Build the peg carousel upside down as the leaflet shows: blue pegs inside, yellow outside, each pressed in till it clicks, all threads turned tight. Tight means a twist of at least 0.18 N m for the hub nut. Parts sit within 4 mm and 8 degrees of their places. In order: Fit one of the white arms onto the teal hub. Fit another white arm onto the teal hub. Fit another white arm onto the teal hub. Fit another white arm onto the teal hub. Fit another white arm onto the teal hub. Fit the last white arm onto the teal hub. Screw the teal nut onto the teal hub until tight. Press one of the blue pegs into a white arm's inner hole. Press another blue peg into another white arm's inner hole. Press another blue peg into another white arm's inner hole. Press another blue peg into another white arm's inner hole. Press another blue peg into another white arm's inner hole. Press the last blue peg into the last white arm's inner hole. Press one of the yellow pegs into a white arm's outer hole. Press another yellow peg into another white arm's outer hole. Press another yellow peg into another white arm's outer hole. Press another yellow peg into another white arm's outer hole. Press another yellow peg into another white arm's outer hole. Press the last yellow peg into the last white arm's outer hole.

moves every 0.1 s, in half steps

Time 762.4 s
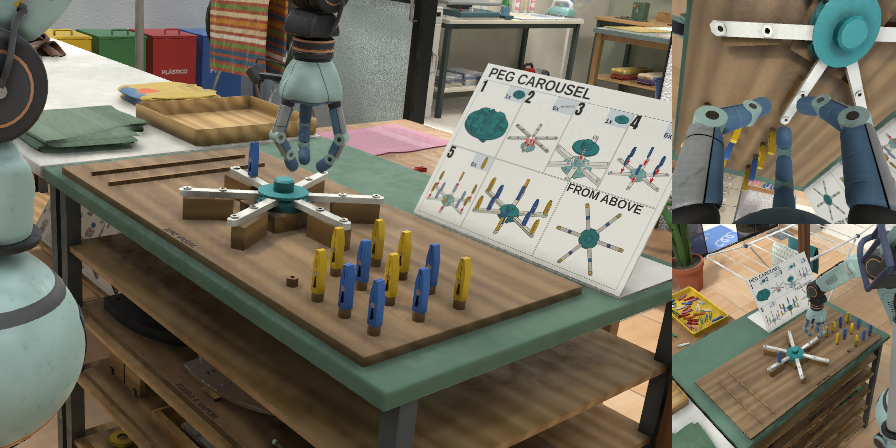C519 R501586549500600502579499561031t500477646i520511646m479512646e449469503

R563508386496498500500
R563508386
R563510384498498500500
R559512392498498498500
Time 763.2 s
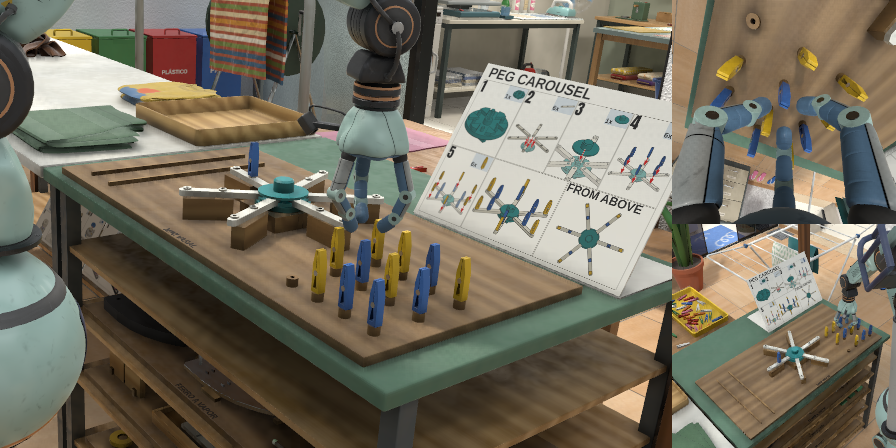C519 R520594511500600500578500563031t500477646i520511646m479512646e460470491

hold
hold
hold
R500522498
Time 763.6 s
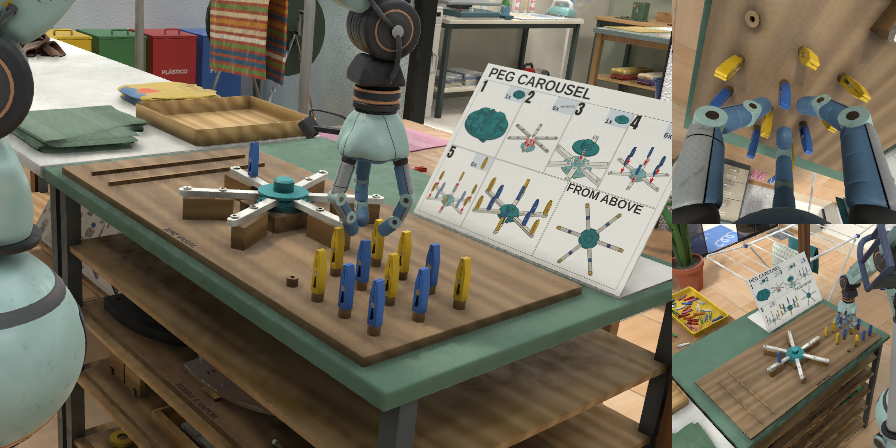C519 R520595511500600500578500563031t500477646i520511646m479512646e461471491

R500544498500498500500t500503500i497498500m503498500
R502552498
R502546500t500504500i496498500m503498500
R500528500t500504500i496498500m503498500
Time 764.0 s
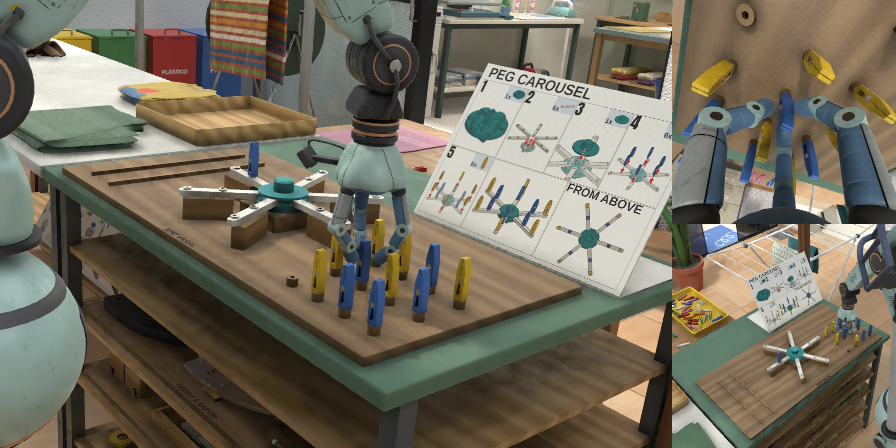C519 R521605511500600500577500564024t500481646i517510646m482510646e466475493

Rt500504500i496498500m503498500
Rt500504500i496498500m504498500
Rt500504500i496498500m504498500
Rt500504500i496498500m504498500
